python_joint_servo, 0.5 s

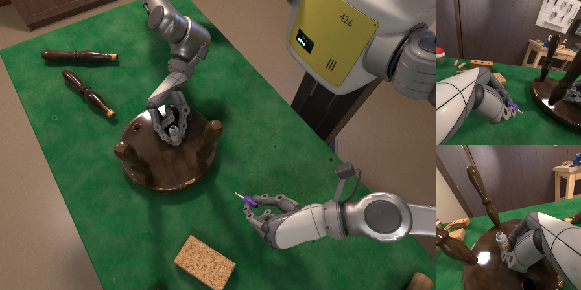R joints 68 56 -58 123 -138 56 -61, 574 3 43, 14 76 -64, 99 -17 1, 3, tips 17 40 132, 18 69 135, 7 48 68, -11 46 60. L joints 90 102 -114 136 14 -10 137, 529 244 69, 8 -73 -68, -99 -11 0, 1, tips 17 -38 134, 17 -62 135, 7 -48 68, -11 -47 60. Torso joints 579. Camera 698 327 640, -29 -37 -88, -83 56 4
right.servo_j([1.182, 0.975, -1.006, 2.151, -2.414, 0.982, -1.066])
right.gripper.move(0.003)
right.move_thumb(0.017, 0.040, 0.132)
right.move_index(0.018, 0.069, 0.135)
right.move_middle(0.007, 0.048, 0.068)
right.move_ring(-0.011, 0.046, 0.060)
left.servo_j([1.574, 1.775, -1.983, 2.375, 0.248, -0.178, 2.387])
left.gripper.move(0.001)
left.move_thumb(0.017, -0.038, 0.134)
left.move_index(0.017, -0.062, 0.135)
left.move_middle(0.007, -0.048, 0.068)
left.move_ring(-0.011, -0.047, 0.060)
torso.move(0.579)

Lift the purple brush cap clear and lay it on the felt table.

right.servo_j([1.174, 0.964, -1.017, 2.141, -2.419, 0.983, -1.068])
right.gripper.move(0.000)
right.move_thumb(0.022, 0.078, 0.111)
right.move_index(0.026, 0.023, 0.109)
right.move_ring(-0.011, 0.046, 0.061)
left.servo_j([0.949, 1.753, -1.372, 2.268, -0.157, -0.050, 2.805])
left.gripper.move(0.000)
left.move_thumb(0.018, -0.058, 0.127)
left.move_index(0.020, -0.043, 0.127)
left.move_ring(-0.011, -0.046, 0.060)
